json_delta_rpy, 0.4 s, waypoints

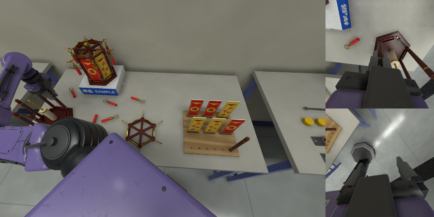R 329 -423 352, 0 1 -100, 0 -100 -1, 94. L 103 765 151, 0 1 -100, -85 -53 0, 15. Base. Head 37 57. Camera 105 37 712, 43 33 -84, 61 -80 0

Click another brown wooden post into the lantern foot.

{"right": {"position": {"x": 0.8, "y": 4.2, "z": 1.6}, "rotation": {"roll": -0.2, "pitch": 0.0, "yaw": 0.0}}, "left": {"position": {"x": -0.7, "y": 1.3, "z": 2.7}, "rotation": {"roll": -0.5, "pitch": 0.0, "yaw": 0.1}, "grip": 0.00}, "base": {"forward": -0.1, "left": 0.0, "turn_left": 0.0}}
